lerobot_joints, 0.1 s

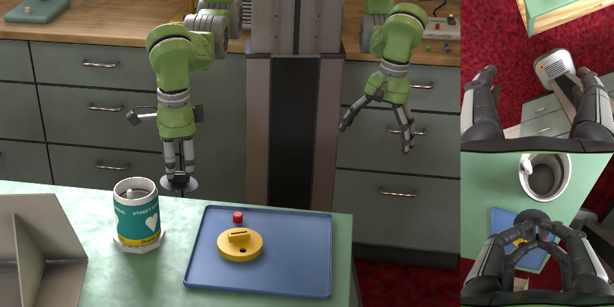R joints 8 5 78 30 119 150 -82, 557 -264 167, 0 1 -100, -98 -22 0, 7, tips 18 -12 146, 18 11 145, -18 6 143, -18 -5 143. L joints -1 -54 87 88 115 163 173, 358 157 137, 4 -14 -99, -49 -87 10, 126, tips 18 74 147, 18 -74 147, -18 -74 147, -18 74 147. Torso joints 747. Base. Camera 1657 -122 867, -86 -3 -52, -3 100 -1
{"right_j1.pos": 8.1, "right_j2.pos": 5.1, "right_j3.pos": 78.1, "right_j4.pos": 30.3, "right_j5.pos": 118.6, "right_j6.pos": 150.0, "right_j7.pos": -82.4, "right_grip.pos": 6, "right_thumb_x.pos": 18.3, "right_thumb_y.pos": -12.0, "right_thumb_z.pos": 145.7, "right_index_x.pos": 18.4, "right_index_y.pos": 11.4, "right_index_z.pos": 145.5, "right_middle_x.pos": -18.4, "right_middle_y.pos": 5.6, "right_middle_z.pos": 142.6, "right_ring_x.pos": -18.4, "right_ring_y.pos": -5.4, "right_ring_z.pos": 142.6, "left_j1.pos": -1.3, "left_j2.pos": -53.8, "left_j3.pos": 86.6, "left_j4.pos": 87.9, "left_j5.pos": 115.1, "left_j6.pos": 163.4, "left_j7.pos": 172.7, "left_grip.pos": 100, "left_thumb_x.pos": 18.4, "left_thumb_y.pos": 74.0, "left_thumb_z.pos": 146.6, "left_index_x.pos": 18.4, "left_index_y.pos": -74.1, "left_index_z.pos": 146.5, "left_middle_x.pos": -18.4, "left_middle_y.pos": -74.1, "left_middle_z.pos": 146.5, "left_ring_x.pos": -18.4, "left_ring_y.pos": 74.1, "left_ring_z.pos": 146.5, "t1.pos": 746.7, "forward.pos": 0.0, "left.pos": 0.0, "turn_left.pos": 0.0}

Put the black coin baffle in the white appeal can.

{"right_j1.pos": 13.9, "right_j2.pos": 8.6, "right_j3.pos": 76.6, "right_j4.pos": 28.9, "right_j5.pos": 116.6, "right_j6.pos": 151.8, "right_j7.pos": -74.9, "right_grip.pos": 0, "right_thumb_x.pos": 18.3, "right_thumb_y.pos": 1.0, "right_thumb_z.pos": 139.6, "right_index_x.pos": 18.4, "right_index_y.pos": -8.8, "right_index_z.pos": 135.4, "right_middle_x.pos": -18.4, "right_middle_y.pos": -6.4, "right_middle_z.pos": 136.6, "right_ring_x.pos": -18.4, "right_ring_y.pos": 6.6, "right_ring_z.pos": 136.6, "left_j1.pos": -1.3, "left_j2.pos": -53.5, "left_j3.pos": 85.9, "left_j4.pos": 88.2, "left_j5.pos": 115.3, "left_j6.pos": 163.1, "left_j7.pos": 172.9, "left_grip.pos": 100, "left_thumb_x.pos": 18.4, "left_thumb_y.pos": 74.0, "left_thumb_z.pos": 146.6, "left_index_x.pos": 18.4, "left_index_y.pos": -74.1, "left_index_z.pos": 146.5, "left_middle_x.pos": -18.4, "left_middle_y.pos": -74.1, "left_middle_z.pos": 146.5, "left_ring_x.pos": -18.4, "left_ring_y.pos": 74.1, "left_ring_z.pos": 146.5, "t1.pos": 748.4, "forward.pos": 0.1, "left.pos": 0.1, "turn_left.pos": 0.0}
